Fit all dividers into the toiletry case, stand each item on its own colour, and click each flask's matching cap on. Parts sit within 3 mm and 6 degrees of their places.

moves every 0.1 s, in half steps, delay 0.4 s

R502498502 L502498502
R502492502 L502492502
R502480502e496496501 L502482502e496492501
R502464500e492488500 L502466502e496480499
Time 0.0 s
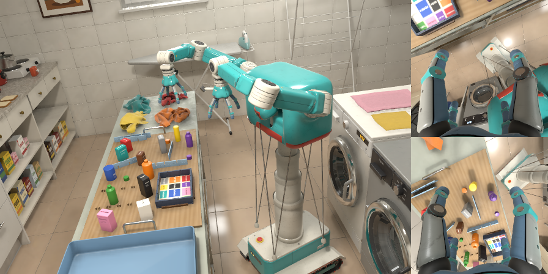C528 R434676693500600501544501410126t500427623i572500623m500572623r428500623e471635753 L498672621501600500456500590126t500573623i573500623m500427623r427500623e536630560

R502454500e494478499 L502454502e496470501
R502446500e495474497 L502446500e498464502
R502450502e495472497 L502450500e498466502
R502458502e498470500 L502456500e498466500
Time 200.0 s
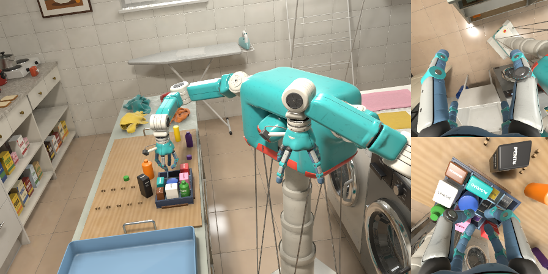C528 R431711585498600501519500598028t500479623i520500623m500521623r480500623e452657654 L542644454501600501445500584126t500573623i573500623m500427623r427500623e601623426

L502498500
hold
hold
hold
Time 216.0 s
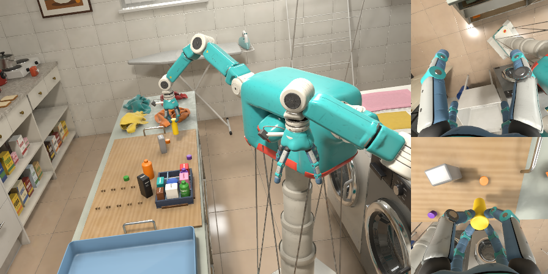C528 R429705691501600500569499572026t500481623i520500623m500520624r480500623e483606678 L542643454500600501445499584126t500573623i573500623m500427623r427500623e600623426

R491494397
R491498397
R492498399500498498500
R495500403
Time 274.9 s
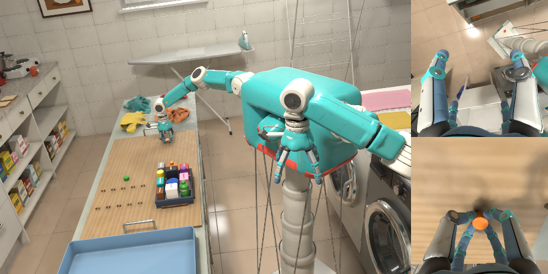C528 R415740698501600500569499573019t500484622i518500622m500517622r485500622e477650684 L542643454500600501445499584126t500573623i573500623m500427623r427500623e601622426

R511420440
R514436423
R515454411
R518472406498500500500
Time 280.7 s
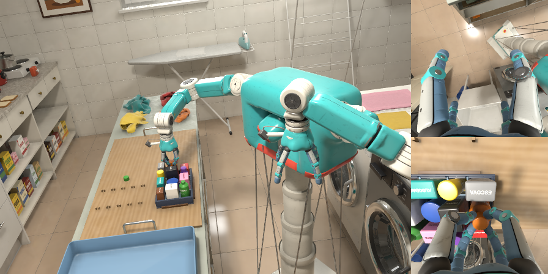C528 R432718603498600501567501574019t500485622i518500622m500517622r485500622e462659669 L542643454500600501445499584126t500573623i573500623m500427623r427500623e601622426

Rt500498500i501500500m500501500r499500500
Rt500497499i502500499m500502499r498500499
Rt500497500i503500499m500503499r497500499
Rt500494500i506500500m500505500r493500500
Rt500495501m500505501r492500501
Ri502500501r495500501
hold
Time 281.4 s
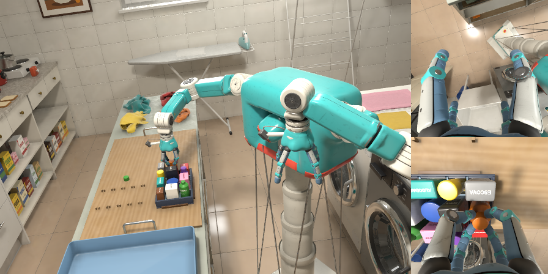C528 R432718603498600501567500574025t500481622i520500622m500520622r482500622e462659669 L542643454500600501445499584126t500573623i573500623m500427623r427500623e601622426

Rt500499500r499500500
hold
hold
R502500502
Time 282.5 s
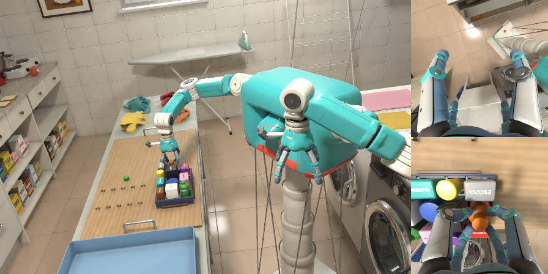C528 R432717603498600501567500574036t500475623i525500623m500525623r475500623e462657669 L542643454500600501445499584126t500573623i573500623m500427623r427500623e601622426

R502496502
hold
hold
B504500508
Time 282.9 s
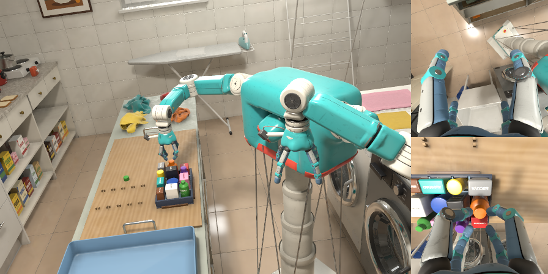C528 R432710603499600501567500574036t500475623i526500623m500525623r475500623e462654669 L542643454500600501445499584126t500573623i573500623m500427623r427500623e601622426

B511500524
R497500497 B517501544
L499500494 B519501556
R499498496 B518502554
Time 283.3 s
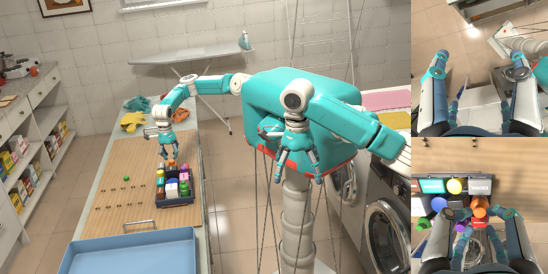C528 R432709603499600501567500574036t500475623i526500623m500525623r475500623e461654669 L542643454500600501445499584126t500573623i573500623m500427623r427500623e600622426

B514504538
hold
R501498506 L499498504
L504496507
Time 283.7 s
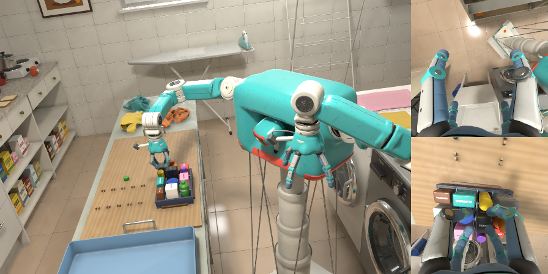C528 R421709580499600501556500583036t500475623i526500623m500525623r475500623e441655650 L551644448500600501434499576126t500573623i573500623m500427623r427500623e612622428

hold
hold
R500498498
hold
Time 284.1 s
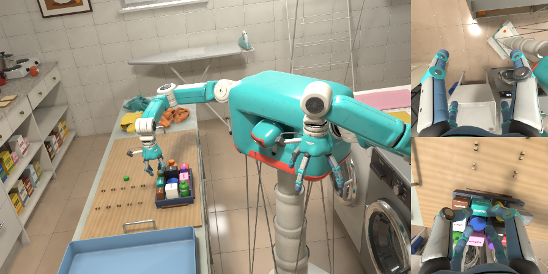C528 R419709576499600501554500584036t500475623i526500623m500525623r475500623e437654646 L552643447500600501432499574126t500573623i573500623m500427623r427500623e614622429

hold
hold
hold
R477498517500502500500 B500500500
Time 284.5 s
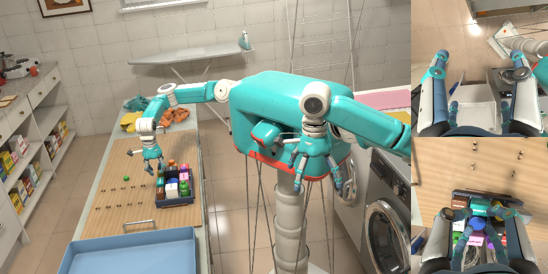C528 R419710577499600501554500584036t500475623i526500623m500525623r475500623e438654646 L551644447500600501433499574126t500573623i573500623m500427623r427500623e614622428

R455498539500506500500
R436498555500508500500
R422498563500508500500
R415498568500508500500
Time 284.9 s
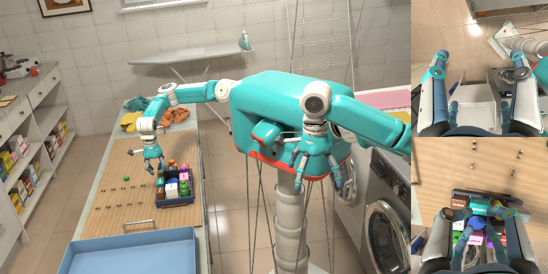C528 R417710578499600501555500584036t500475623i526500623m500525623r475500623e439653647 L551644447500600501433499574126t500573623i573500623m500427623r427500623e614622428

R415498568500510500500
R417502568500510500500
R419508567500508500500
R422520564500508502500
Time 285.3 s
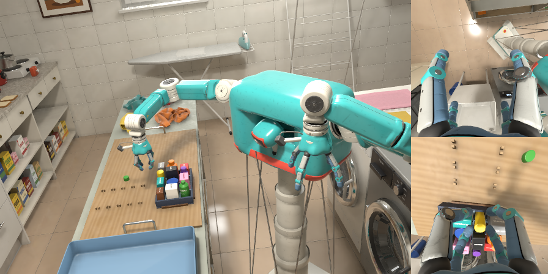C528 R401710591500600501560499580036t500475623i526500623m500525623r475500623e441649651 L552644447500600501433499574126t500573623i573500623m500427623r427500623e614622428

R427530559500508502500
R443540548500506500500
R455548539500506502500
R469558527500504502500
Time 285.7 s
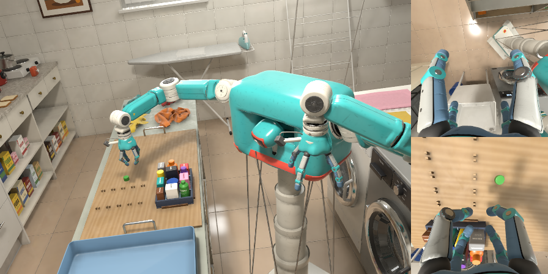C528 R383712606500600500565499576036t500475623i526500623m500525623r475500623e440651650 L552644447500600501433499574126t500573623i573500623m500427623r427500623e614622428

R482564518
R490556508
R497544503500502502500
R500522502
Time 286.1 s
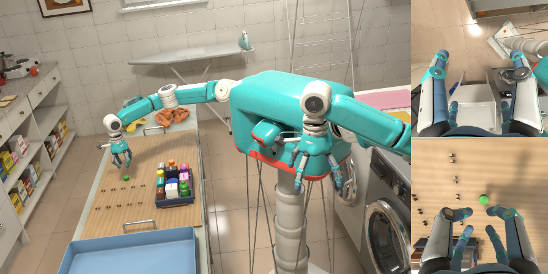C528 R373723614501600500568499573036t500475623i526500623m500525623r475500623e437658644 L552644447500600501433499574126t500573623i573500623m500427623r427500623e614622428

hold
hold
R502496500
hold
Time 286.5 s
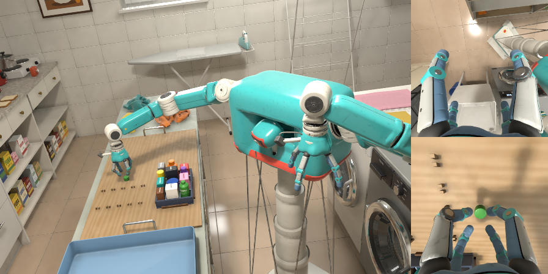C528 R371733615500600500569500572036t500475623i526500623m500525623r475500623e437663641 L552644447500600501433499574126t500573623i573500623m500427623r427500623e614622428

hold
R500500502
R500514502500500498500
R502526502t500503500i496500500m500496500r504500500
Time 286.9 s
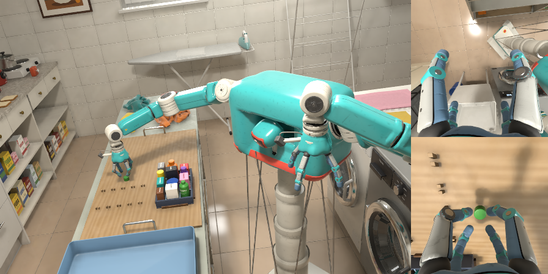C528 R371733615500600500569500572036t500475623i526500623m500525623r475500623e437663641 L552644447500600501433499574126t500573623i573500623m500427623r427500623e614622428

R502530502500498498500t500504500i495500500m500495500r505500500
R502528502t500504500m500495500
R500514500t500504500i495500500m500495500r505500500
Rt500504500i495500500m500495500r505500500
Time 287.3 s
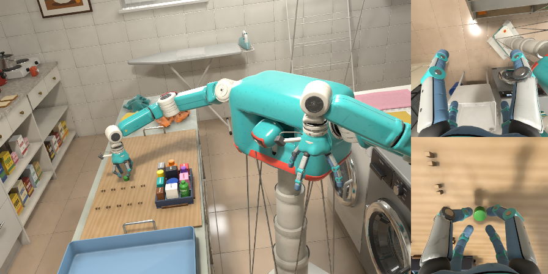C528 R371736615501600500569499572035t500476623i525500623m500524623r476500623e437665639 L552644447500600501433499574126t500573623i573500623m500427623r427500623e614622428

Rt500504500i495500500m500495500r505500500
R500498502t500501500i499500499m500498499r501500499
Rt500511494i483500491m500482490r517500491
Rt500522487i469500479m500468478r531500479
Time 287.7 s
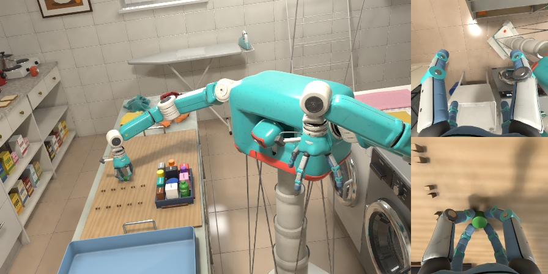C528 R371740615501600500568499573025t500481623i519500623m500519623r481500623e437667637 L552644447500600501433499574126t500573623i573500623m500427623r427500623e614622428

R502492500t500528480i462500469m500462468r538500469
R502470500m500463469
R504444499
R513420493t500526482i464500471
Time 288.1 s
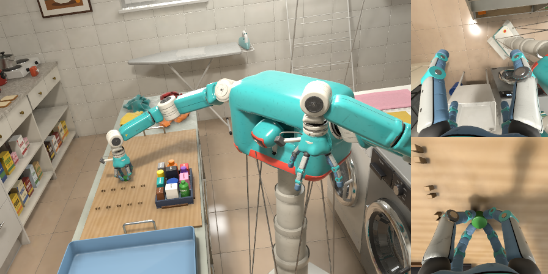C528 R371740616501600500568499573020t500483622i517500622m500516622r483500622e437667637 L552644447500600501433499574126t500573623i573500623m500427623r427500623e614622428

R528406486
R545408474
R561422462e518458543
R574444453
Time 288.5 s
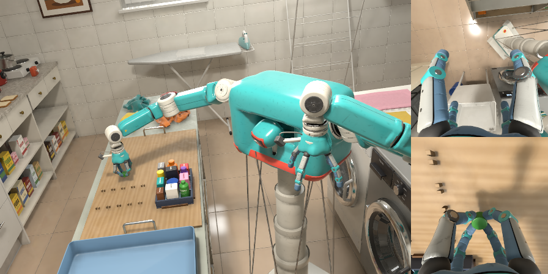C528 R372730615501600500568499573019t500483622i517500622m500516622r484500622e437661642 L551644447500600501433500574126t500573623i573500623m500427623r427500623e614622428

R582464447
R587478442
R589488441
R589494441500498498500
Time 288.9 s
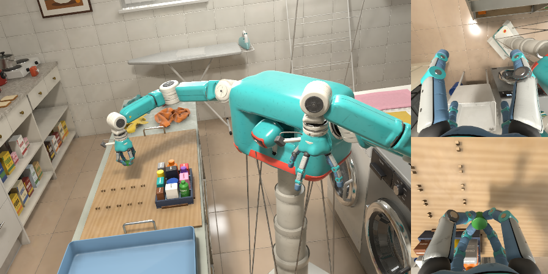C528 R385714607501600500568499573019t500483622i517500622m500516622r484500622e441651651 L552644447500600501433499574126t500573623i573500623m500427623r427500623e614622428

R589498441
R589500441
R591500441
R591498441500498500500
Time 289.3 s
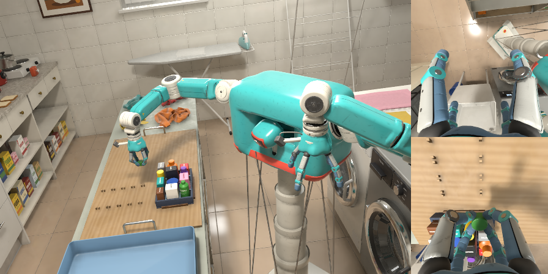C528 R404711594501600501568499573019t500484622i517500622m500516622r484500622e442648654 L552643447500600501433499574126t500573623i573500623m500427623r427500623e614622428

R588498444
R586500444
R580502447
R568502456
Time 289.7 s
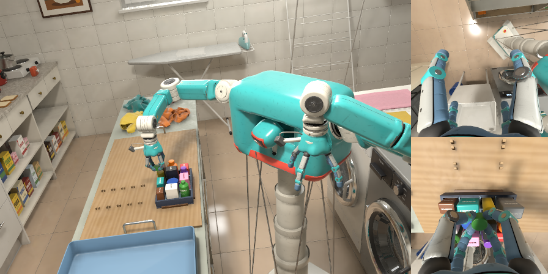C528 R424711581501600501567499574019t500484622i517500622m500516622r484500622e440652651 L552643447500600501433500574126t500573623i573500623m500427623r427500623e614622428

R556504465
R543506474502498498500
R531508481
R516506490
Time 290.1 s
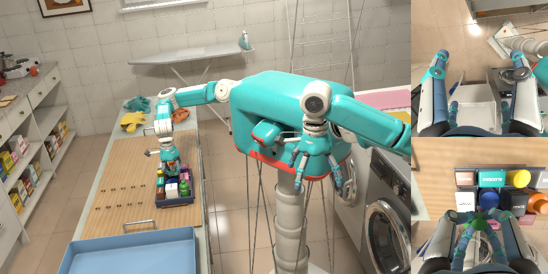C528 R441712569500600500567499574019t500484622i517500622m500516622r484500622e437661641 L552644447500600501433499574126t500573623i573500623m500427623r427500623e614622428

hold
hold
R500498502
R498502502498500500500
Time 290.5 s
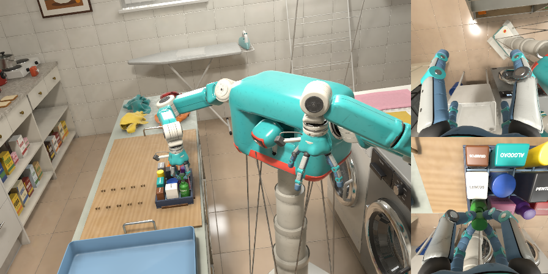C528 R447714565501600501567498575019t500484622i517500622m500516622r484500622e436666636 L552644447500600501433499574126t500573623i573500623m500427623r427500623e614622428

R497506503498500502500
R498508502
R500510502
R498510500
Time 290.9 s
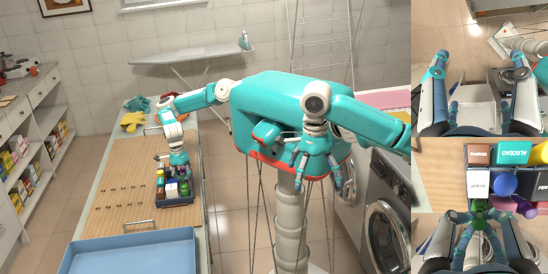C528 R447714565501600501566499575019t500484622i517500622m500516622r484500622e436666636 L552644447500600501433499574126t500573623i573500623m500427623r427500623e614622428

R500508500
R500508502
R500510502
R500508500
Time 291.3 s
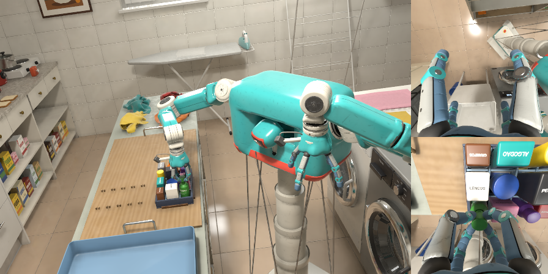C528 R447717565500600500566499575019t500484622i517500622m500516622r484500622e436667636 L552644447500600501433499574126t500573623i573500623m500427623r427500623e614622428

R502502500498500500500
hold
R500498502
hold
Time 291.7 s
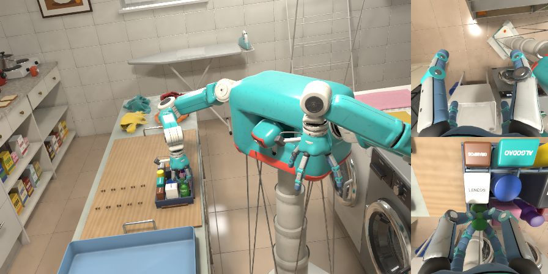C528 R447719565500600501567499575019t500484622i517500622m500516622r484500622e437668637 L552644447500600501433499574126t500573623i573500623m500427623r427500623e614622428

R500500502
R502506502
R502512500
R500514502
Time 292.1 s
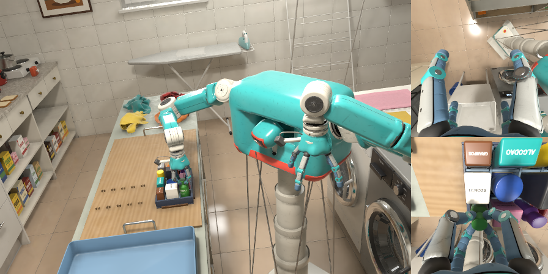C528 R447719565500600500566500575019t500484622i517500622m500516622r484500622e437668637 L552644447500600501433499574126t500573623i573500623m500427623r427500623e614622428

R500520502
R500526502
R500528502
R500528502
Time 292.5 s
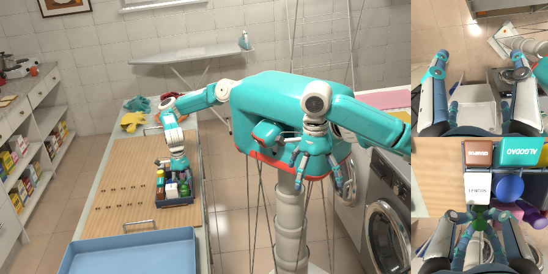C528 R447720565500600499566501575019t500484622i517500622m500516622r484500622e437669637 L552643447500600501433499574126t500573623i573500623m500427623r427500623e614622428

R500524502
R500512502
R500502502
R500502502
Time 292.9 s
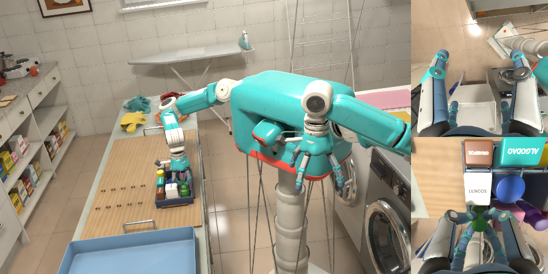C528 R447721565499600499566501575019t500484621i516500621m500516621r484500621e438669637 L552643447500600501433499574126t500573623i573500623m500427623r427500623e614622428

hold
hold
hold
R500498502
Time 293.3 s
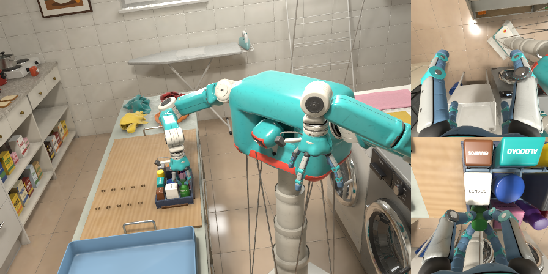C528 R447720565500600500566500575019t500484621i516500621m500516621r484500621e437669637 L552644447500600501433499574126t500573623i573500623m500427623r427500623e614622428

R502492502
R503492497
R505494495
hold
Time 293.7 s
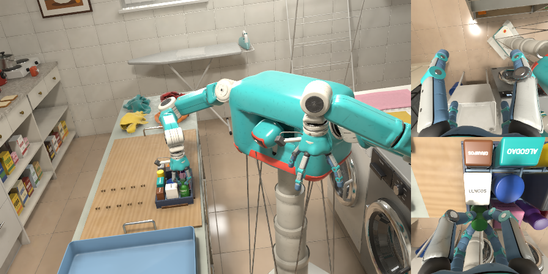C528 R447720565500600500566500575019t500484621i516500621m500516622r484500622e437669637 L552643447500600501433499574126t500573623i573500623m500427623r427500623e614622428

R502498500
R500502500
R500504500
R502502502
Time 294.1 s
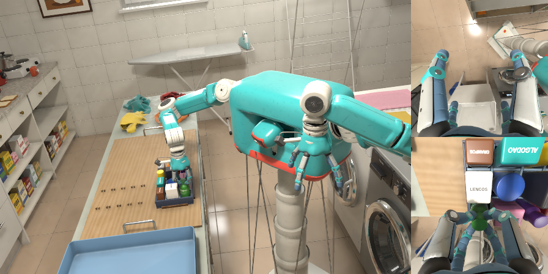C528 R447720564500600500566500575019t500484622i517500622m500516622r484500622e437669636 L552643447500600501433499574126t500573623i573500623m500427623r427500623e614622428

R500502502
hold
hold
R500498500
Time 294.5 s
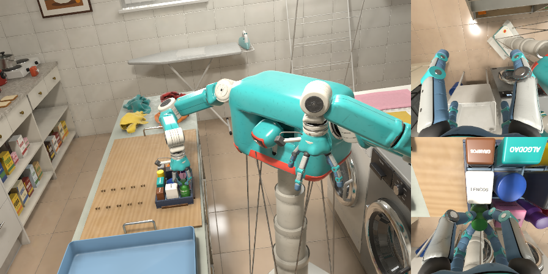C528 R447720564500600500566500575019t500484621i517500622m500516622r484500622e437669636 L552643447500600501433499574126t500573623i573500623m500427623r427500623e614622428

hold
hold
hold
Rt500522486i467500476m500467476r532500476
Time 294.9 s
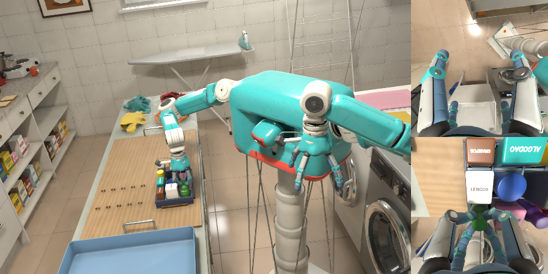C528 R447720564500600500566500575019t500484621i517500622m500516622r484500622e437669636 L552644447500600501433499574126t500573623i573500623m500427623r427500623e614622428

Rt500510495i484500492m500484492r515500492
Rt500499500i500500501m500500501r500500501
Rt500498500i502500500m500501500r499500500
Rt500498500i502500500m500502500r498500500
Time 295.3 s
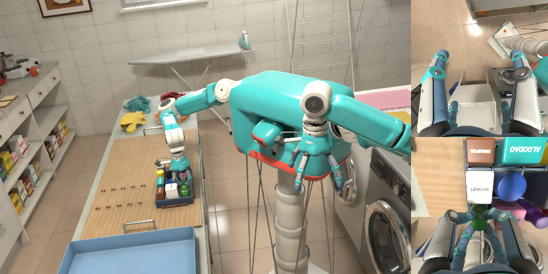C528 R447720564500600500566500575019t500484622i517500622m500516622r484500622e437669636 L552643447500600501433499574126t500573623i573500623m500427623r427500623e614622428

Ri501500499m500501499r499500499
hold
hold
hold
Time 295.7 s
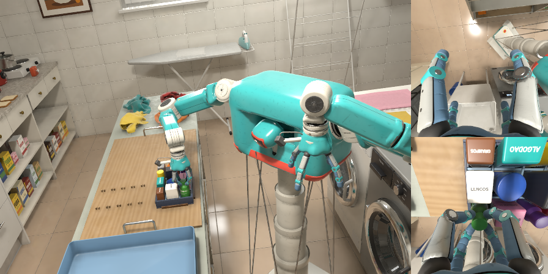C528 R447720564500600500566500575025t500481622i519500622m500519623r481500622e437669636 L552643447500600501433499574126t500573623i573500623m500427623r427500623e614622428

hold
hold
R500498502
hold
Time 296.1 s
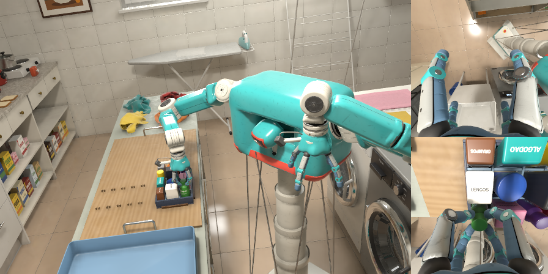C528 R447720564500600500566500575026t500480622i520500622m500519622r481500622e437669636 L552643447500600501433499574126t500573623i573500623m500427623r427500623e614622428

R500478502
R502452502t500498500i502500500m500502500r498500500
R507430496t500489501i511500501m500511501r489500501
R516418490m500511501r489500501
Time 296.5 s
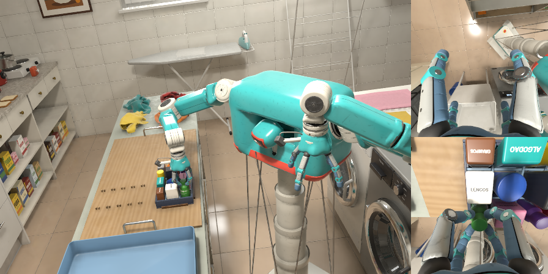C528 R447720564500600500566500575026t500480622i520500622m500519622r481500622e437669636 L552643447500600501433499574126t500573623i573500623m500427623r427500623e614622428

R534428476i509500501m500509501r491500501e475466454
R555444461502500500500t500497500e470468429
R553462462e475474432
R541476472t500499500e486486446
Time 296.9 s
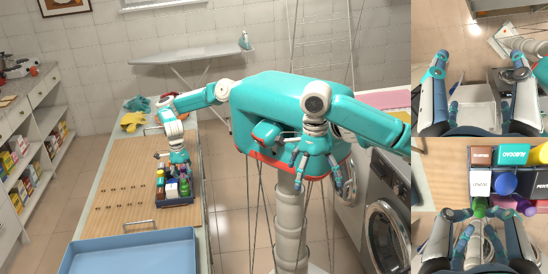C528 R449707563500600499567500575042t500472623i527500623m500527623r473500623e434664634 L552643447500600501433499574126t500573623i573500623m500427623r427500623e614622428

R524486487m500501500r499500500
R509494496
hold
hold
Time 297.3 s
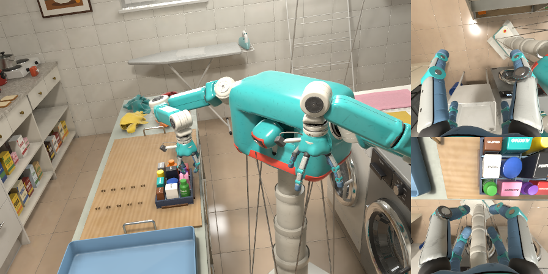C528 R459698556500600500567500575049t500469623i531500623m500531623r469500623e429658620 L552644447500600501433499574126t500573623i573500623m500427623r427500623e614622428

hold
hold
hold
hold
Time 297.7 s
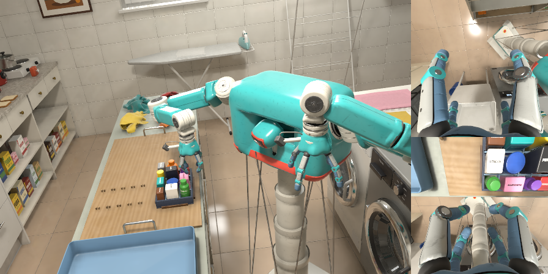C528 R460698555500600500567500575050t500469623i531500623m500531623r469500623e429658619 L552644447500600501433499574126t500573623i573500623m500427623r427500623e614622428

hold
hold
hold
hold
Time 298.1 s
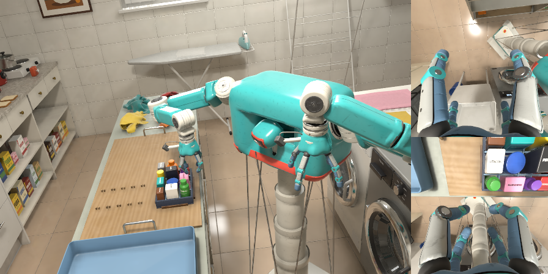C528 R460698555500600500567500575050t500469623i531500623m500531623r469500623e429658619 L552644447500600501433499574126t500573623i573500623m500427623r427500623e614622428

hold
hold
hold
hold
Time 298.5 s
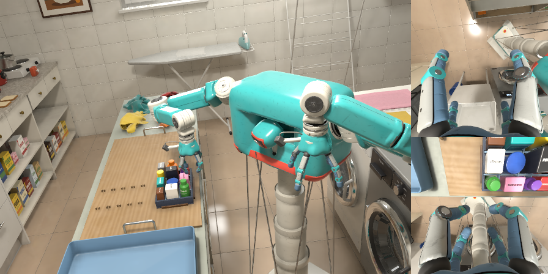C528 R460698555500600500567500575050t500469623i531500623m500531623r469500623e429658619 L552644447500600501433499574126t500573623i573500623m500427623r427500623e614622428

hold
hold
hold
hold
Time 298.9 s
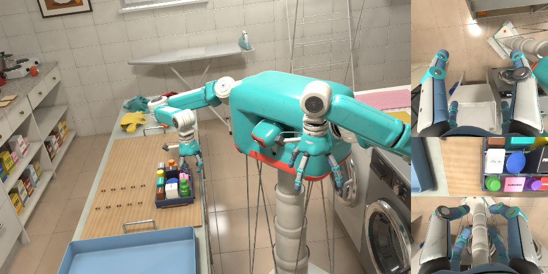C528 R460698555500600500567500575050t500469623i531500623m500531623r469500623e429658619 L552644447500600501433499574126t500573623i573500623m500427623r427500623e614622428

done
